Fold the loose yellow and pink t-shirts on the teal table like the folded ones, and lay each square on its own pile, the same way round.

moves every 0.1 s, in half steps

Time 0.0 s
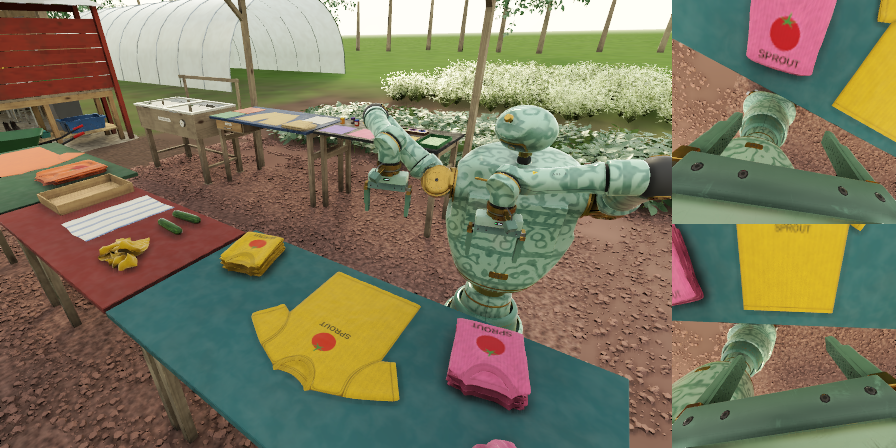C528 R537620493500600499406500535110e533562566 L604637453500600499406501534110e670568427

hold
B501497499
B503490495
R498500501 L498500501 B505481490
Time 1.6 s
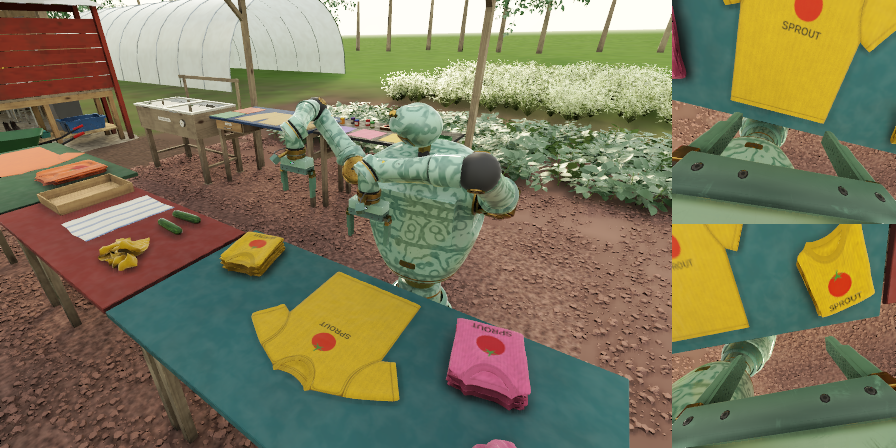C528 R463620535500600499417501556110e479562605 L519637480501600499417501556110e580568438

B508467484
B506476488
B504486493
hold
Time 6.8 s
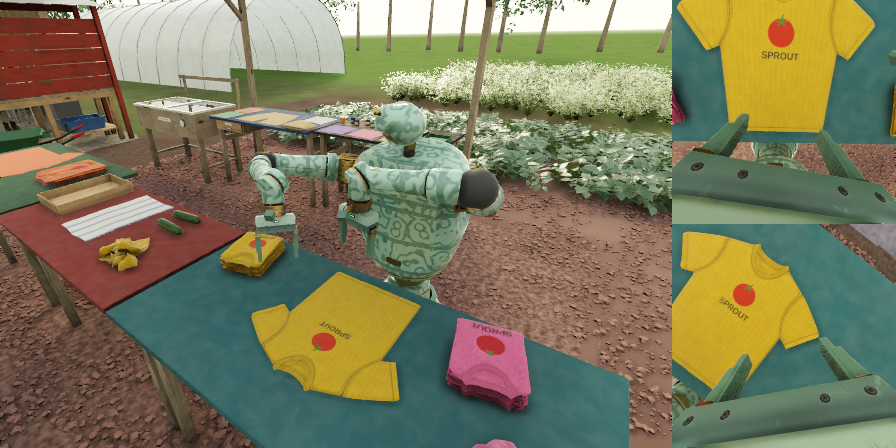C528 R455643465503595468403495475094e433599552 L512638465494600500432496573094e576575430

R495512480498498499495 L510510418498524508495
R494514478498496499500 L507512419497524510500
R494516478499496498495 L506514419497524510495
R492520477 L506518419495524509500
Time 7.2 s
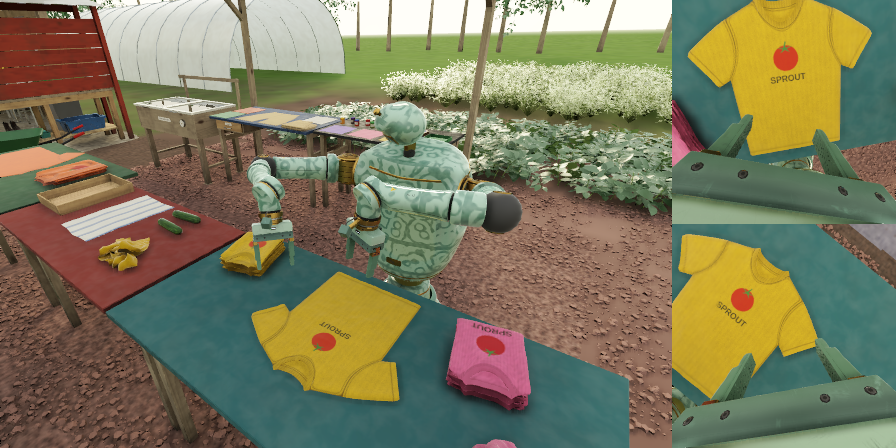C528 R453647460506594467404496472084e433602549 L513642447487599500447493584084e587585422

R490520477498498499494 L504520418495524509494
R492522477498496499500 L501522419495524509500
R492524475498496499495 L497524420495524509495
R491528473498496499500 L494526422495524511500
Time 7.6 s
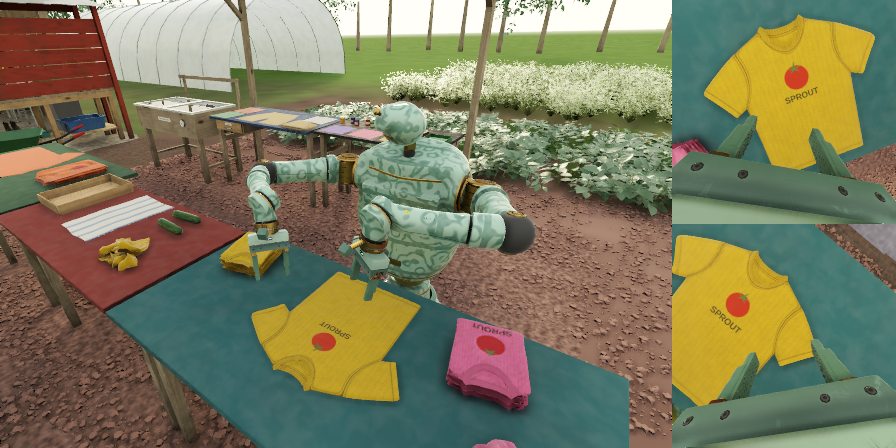C528 R451652455507594467405496470073e434605545 L513647429481598500464493593073e595595417

R489530472498496499494 L492530421494524513494
R489532470497494497500 L487532424494524513500
R489534470497494497495 L485534427495524511495
R489538470496496499500 L483542431495522511500
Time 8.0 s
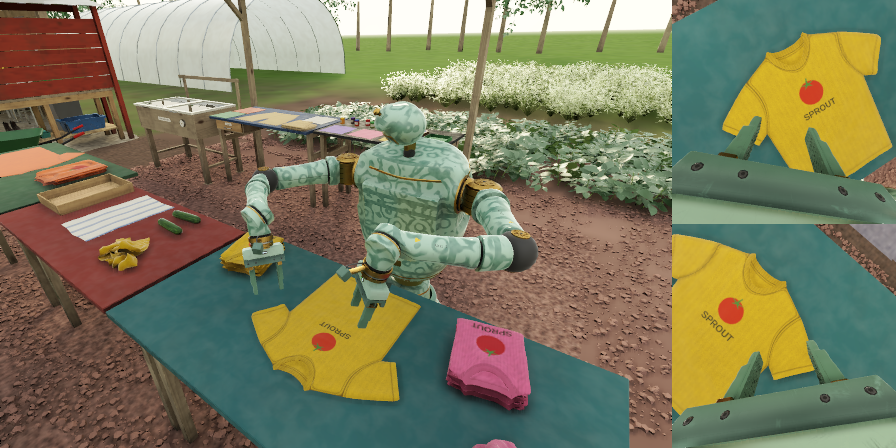C528 R448660448510593465406498466062e435610540 L511655412473596502482493598062e598606416

R489542470496496499496 L482548435494522513496
R489546470497496497500 L483554439492520512500
R489548470497494497496 L482558443492518512496
R489550472 L481560447495518511500
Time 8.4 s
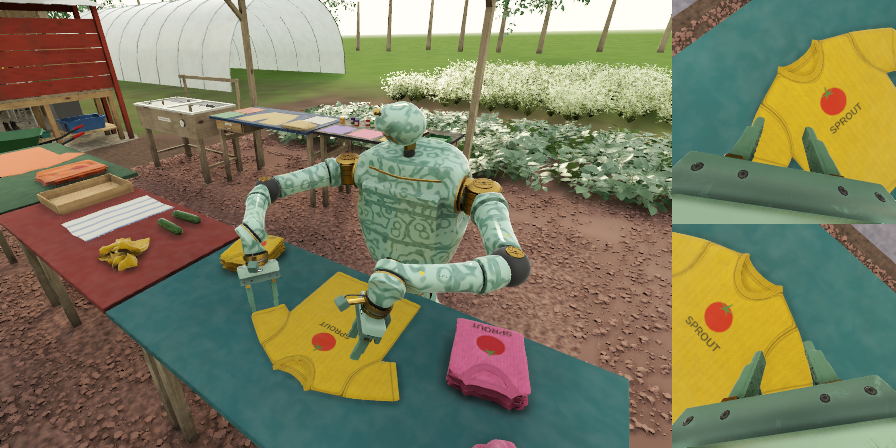C528 R446670441513592464407499462054e437617534 L508668399466594503498496600054e597617416

R491550473496496499500 L480562451495516511500
R492548475497494497500 L480558459493514511500
R493542479497496497496 L480548468495512509496
R493532486498498499500 L484536475496508507500
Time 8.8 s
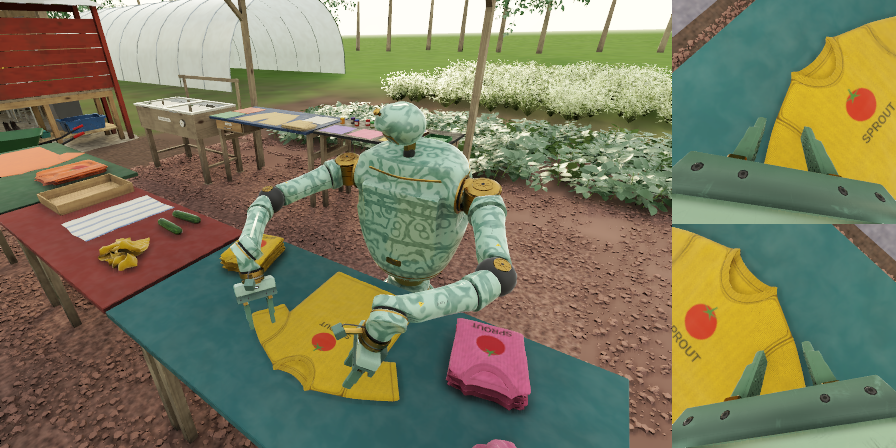C528 R444680436516591463409500459050e441624529 L504680391461592505508498600050e592626418

R497520489498498499500 L488524484496504505500
R499508496 L493510494497502503500
L498502499
R499500502 L499498502
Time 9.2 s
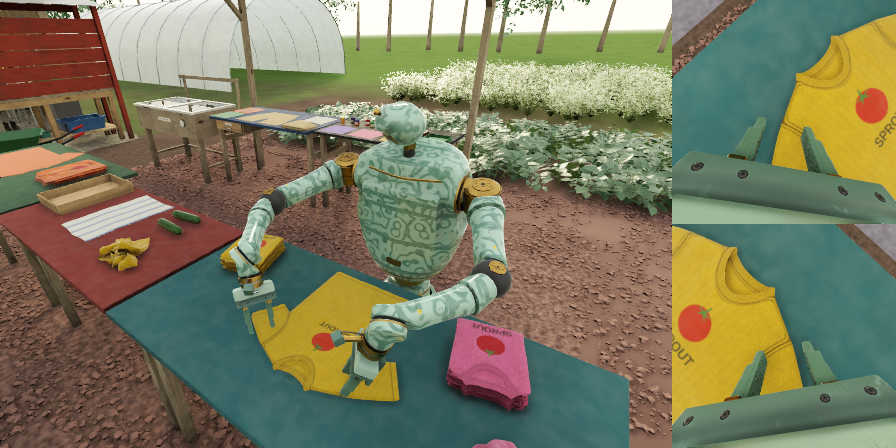C528 R444682435517591462409500459050e442625527 L503683389459591504510500599050e590628419

hold
hold
hold
L499496502
hold
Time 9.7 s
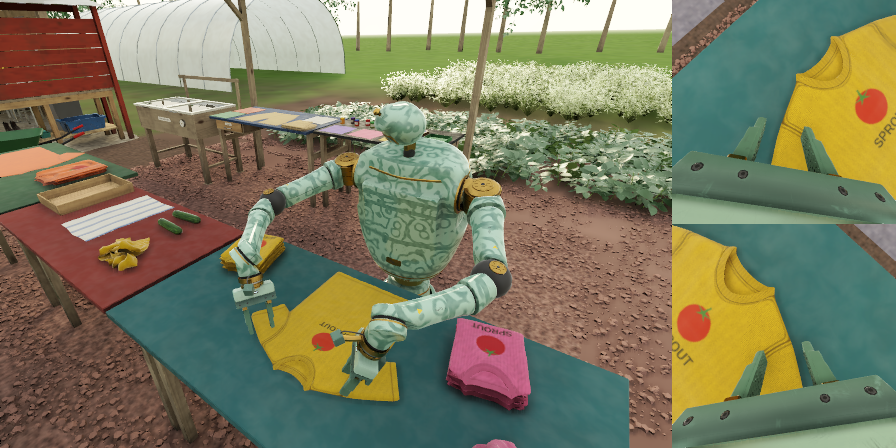C528 R444682435517591462409500459050e442626527 L503682389459591504510500600050e590628419

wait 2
L501500502
R502504501 L501504504
R502508501 L502508507
R500508500 L502508507
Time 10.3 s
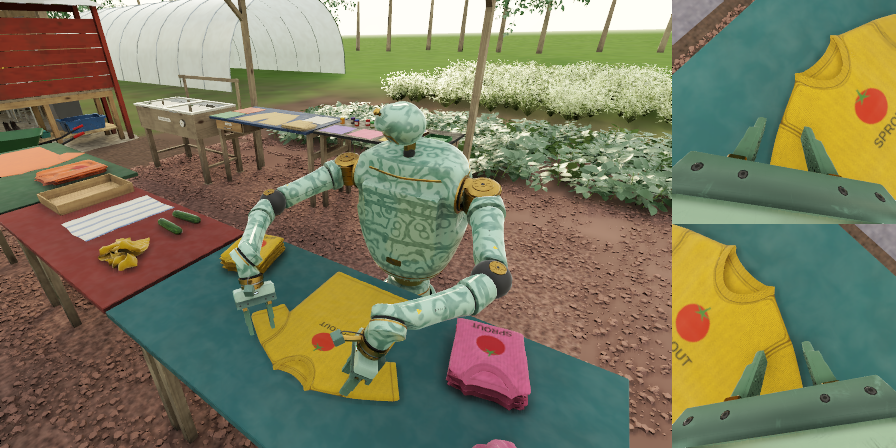C528 R444683435517591463409500459050e442626527 L503683390459591504510500599050e590629419

R499508502 L502508507
R501510502 L500510506
R501510502 L500510506502500501500
R502508501 L501510504
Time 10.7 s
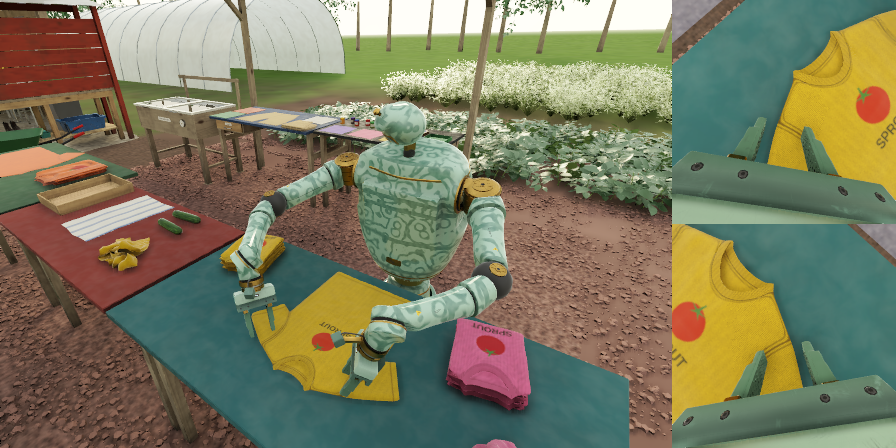C528 R444686435517591463409500459050e443627527 L503686391459591504510500600050e591630420

R502508501 L501510504
R500510500 L501510504
R499510502 L501508504
R499510502 L501508502
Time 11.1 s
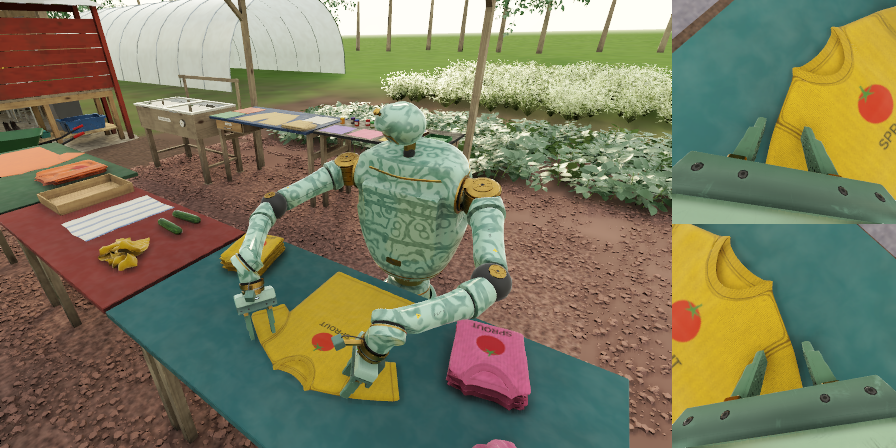C528 R444688435517591463409500459050e443628527 L503688392459591505510499600050e591631420

R501510502 L502510501
R502510501 L500510500
R500510500 L500510500
R500510500 L500510500
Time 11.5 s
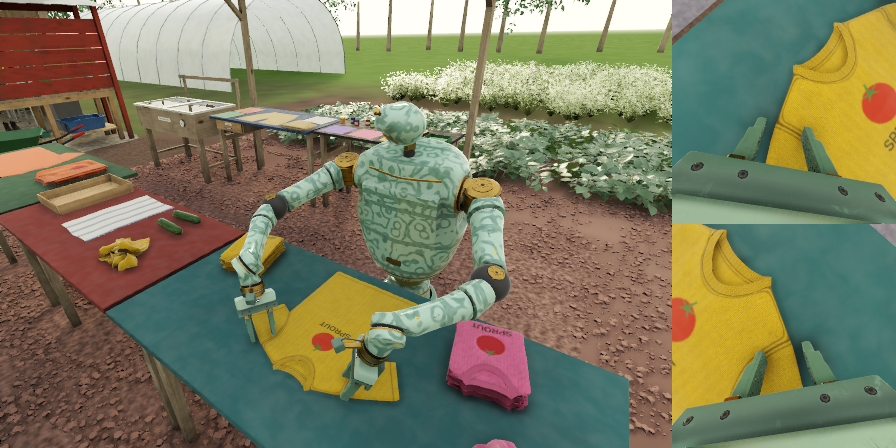C528 R444691435517591462409500459050e444630527 L503690392459591505510499599050e590632421

R502510501 L502510501
R502510501 L502510501
R502498501 L500498500
hold
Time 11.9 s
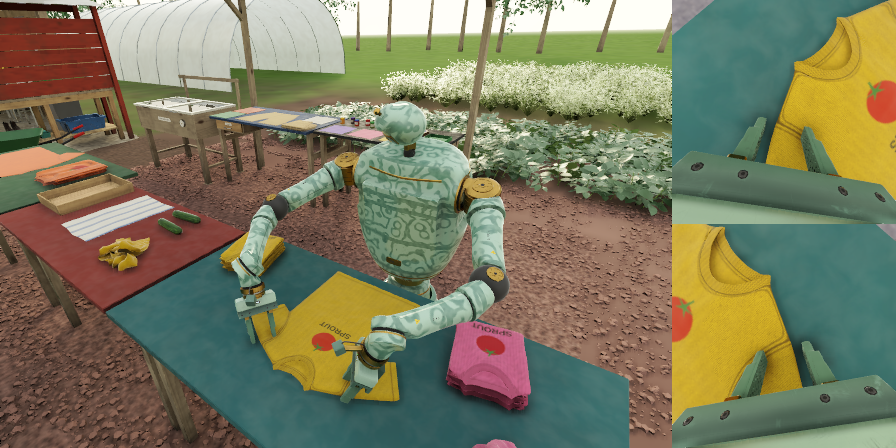C528 R444691435517591462409500459050e444630526 L503692392459591505510499599050e590633421

R500500500
hold
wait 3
R499500502 L501500502
R499504502 L502504501
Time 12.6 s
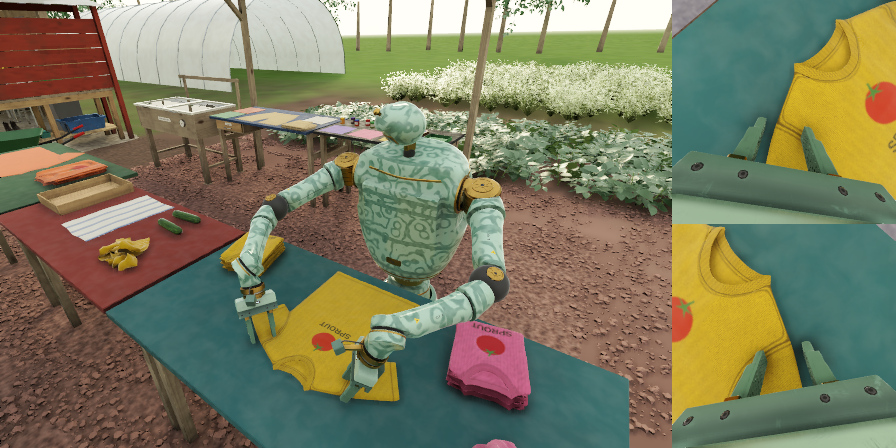C528 R444691435517591462409500459050e444630526 L503692392459591505510499599050e590633421

L500506500
L499506502
L499506502
R499506502 L500506500
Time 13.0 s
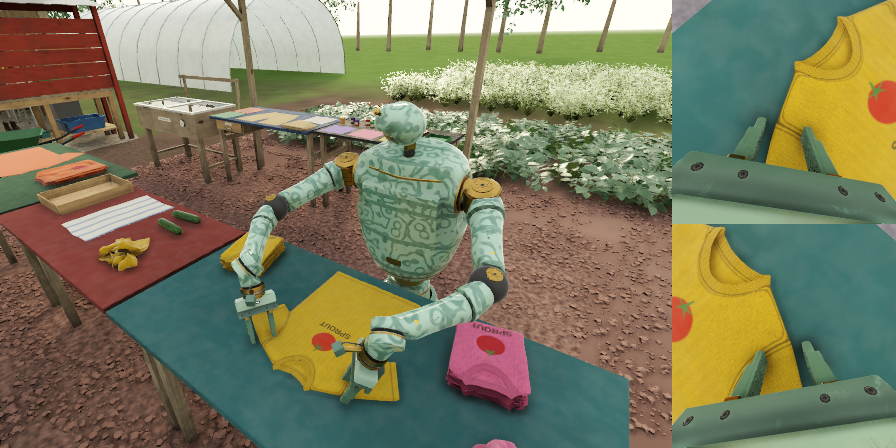C528 R444692435517591462409500459050e444631527 L503693392459591505510499599050e590634421

L500506500
R499506502501500502494 L500506500500500500494
L500506500
L500504500
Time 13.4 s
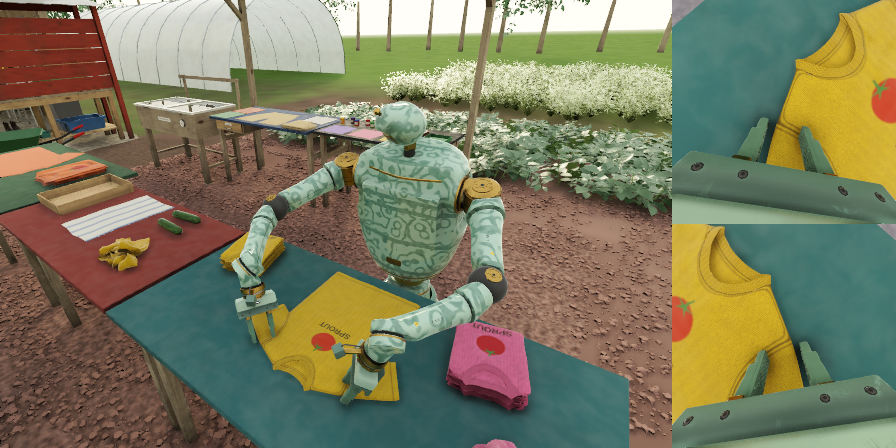C528 R444692435517591463409500459044e444630526 L503695392459591505510499599044e590635421

R499504502500500500500 L500504500
R499504502500500500494 L500506500500500500494
hold
R500506500499500502493 L500506500498500499493
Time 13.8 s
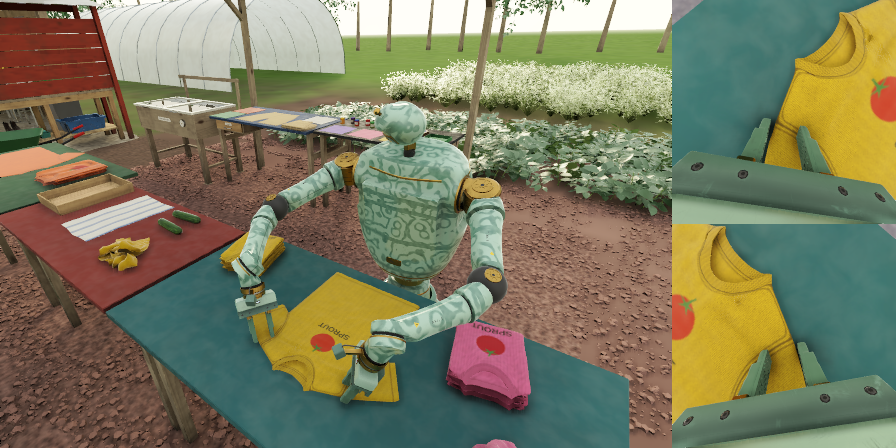C528 R444692435517591462409500459038e444631527 L503695392459591505510499599038e590635422

hold
R498506499502500501494 L500506500501500498494
hold
R498506499499500502494 L500506500498500499494
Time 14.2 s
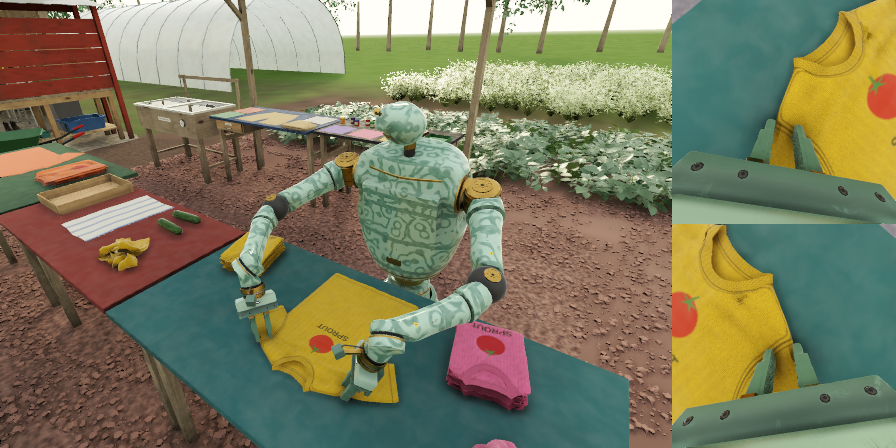C528 R444692435517591463409501459026e444631526 L503695392459591505510499599025e589635422

R498506501499500502500
R498506501500500500497 L502506499498500499497
L502506499500500500490
R498506499501500502496 L501506498501500498496
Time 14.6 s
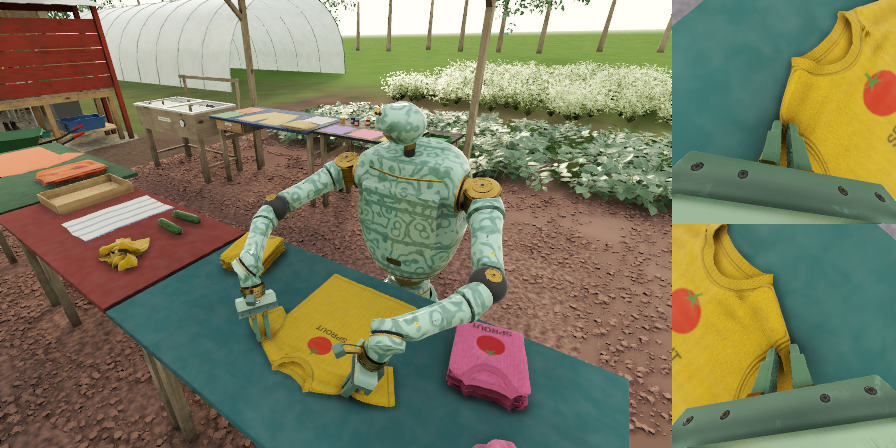C528 R444692435518591462409500459017e444631527 L503695392458591505510499599009e590635422

R498506499501500502500
R498506501500500500497
R498506501500500500500
R498506501501500502497 L502506499498500499496
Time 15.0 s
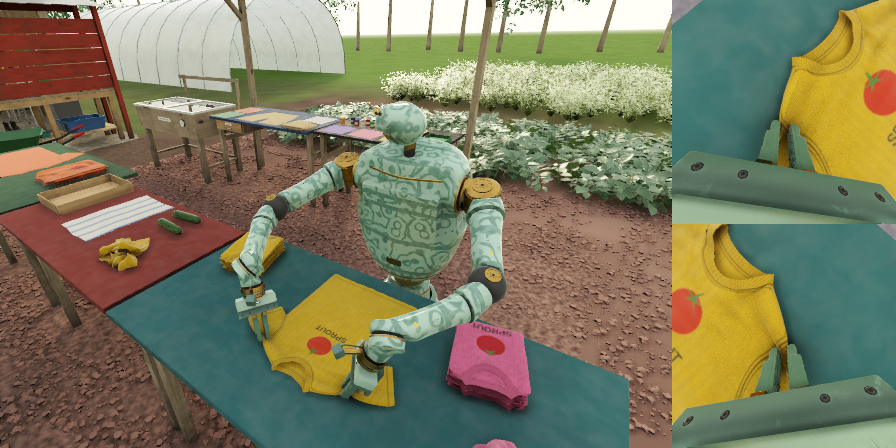C528 R444692435517591462409500459011e444631527 L503695392459591505510499599013e589635422

hold
hold
L501508498501500498497
hold
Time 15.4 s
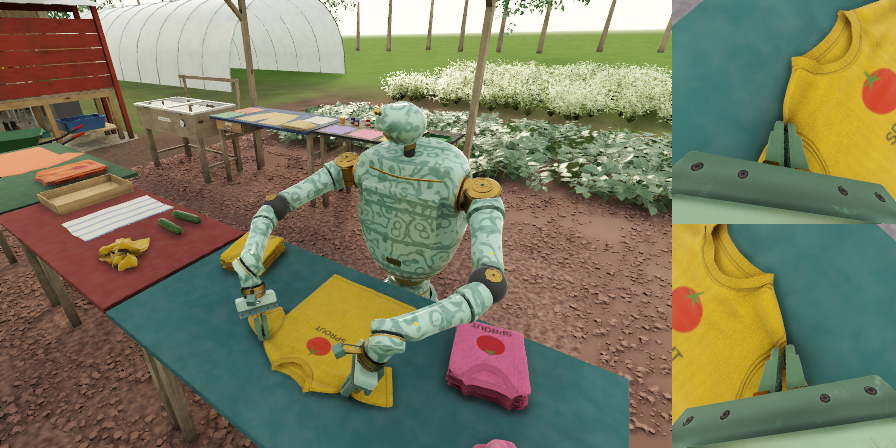C528 R444692435517591462409500459007e444631526 L503695392459591505510499599004e589635422

L502506499498500499505
R498506501500500500495 L502506499498500499495
hold
hold
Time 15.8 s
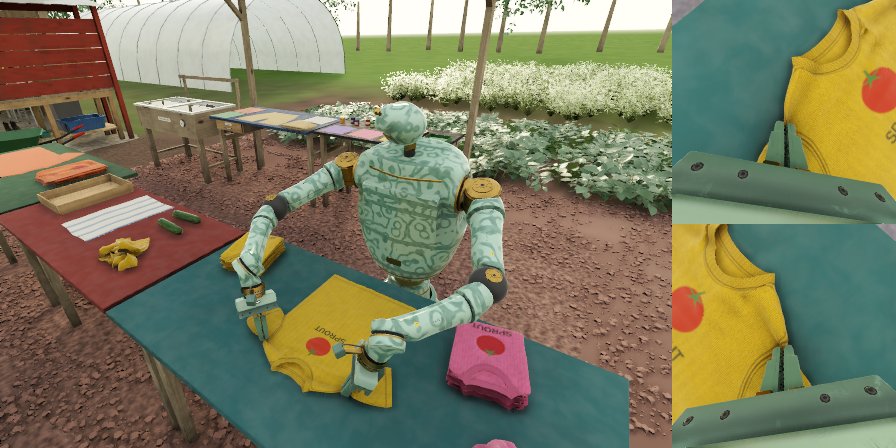C528 R444692435517591462409500459003e444631527 L503695392458591505510500599003e590635421

hold
hold
L501508498
hold
L502506499
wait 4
R498498501501500502500 L501498498499502498500
R496486501501498504500 L501486498496502499500
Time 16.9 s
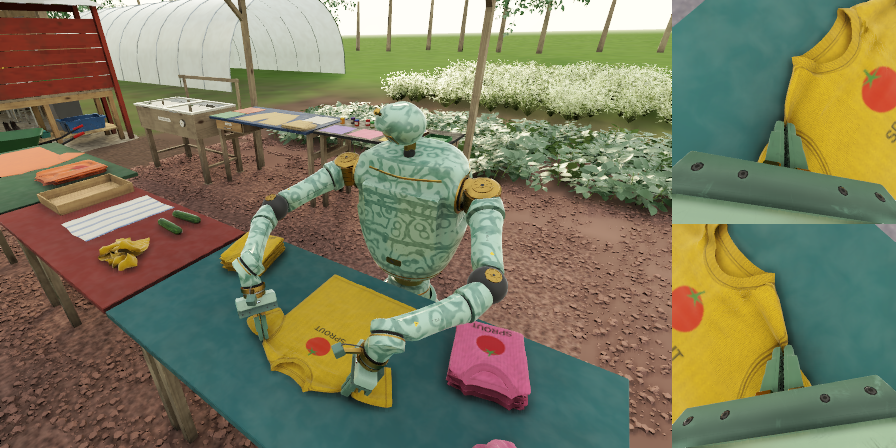C528 R444691435516591462409499459003e444631527 L503694392459591504511500599003e590635421

R494470498499496504500 L498468499494504500500
R494456500496494505500 L498452501494506500500
R494446500496494507500 L496442499491506502500
R494442498496494507500 L494438498489508501500
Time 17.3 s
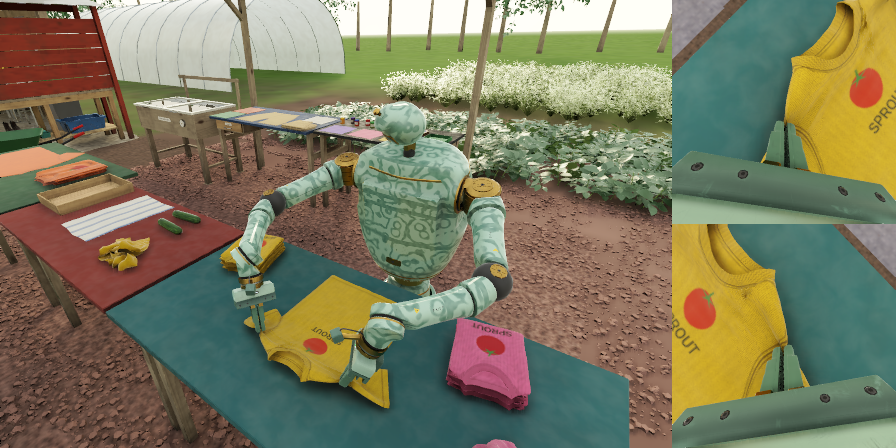C528 R442682435514591461411494455003e442627528 L502684391458591501515506599003e591631420

R495436496495492509500 L497436497489508501500
R493436496495492509500 L497434497489508501500
R495436495494492509500 L495434496489508503500
R496436493493492511500 L495436496489508503500
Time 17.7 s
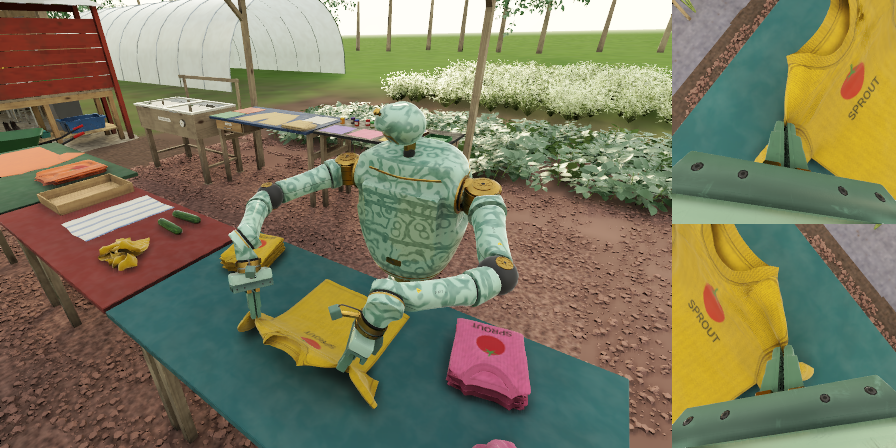C528 R441668433510590457414486450003e440621529 L501670390456590496521514597003e592625418

R496436491495492511500 L495434495489508503500
R494436490495492511500 L496434493489508503500
R494436490493492511500e498466499 L494436492489508503500
R494434490493492511500 L493436494487508503500
